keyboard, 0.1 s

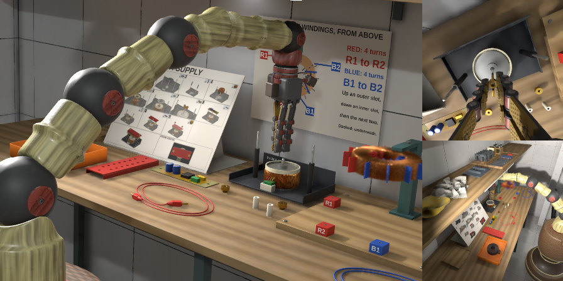R 204 461 1774, 0 100 -1, 48 0 -88, 14. Base. Camera 585, 1 25 97, 100 -6 0

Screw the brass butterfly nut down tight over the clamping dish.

> d5 f2 w2 x6
